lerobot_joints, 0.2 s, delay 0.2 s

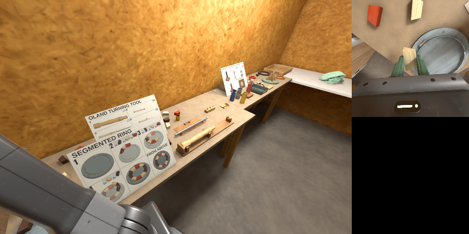R joints -41 38 85 0 56 83, 483 283 119, 1 0 -100, -66 -75 0, 27. Torso joints 453. Base. Camera -100 -52 689, 63 -49 -60, -61 -79 0
{"j1.pos": -41.2, "j2.pos": 38.4, "j3.pos": 84.8, "j4.pos": -0.3, "j5.pos": 56.4, "j6.pos": 82.8, "grip.pos": 25, "t1.pos": 453.2, "forward.pos": 0.0, "left.pos": 0.0, "turn_left.pos": 0.0}

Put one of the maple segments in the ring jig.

{"j1.pos": -45.4, "j2.pos": 36.6, "j3.pos": 93.8, "j4.pos": -0.1, "j5.pos": 49.3, "j6.pos": 99.6, "grip.pos": 0, "t1.pos": 453.2, "forward.pos": 0.0, "left.pos": 0.1, "turn_left.pos": 0.0}
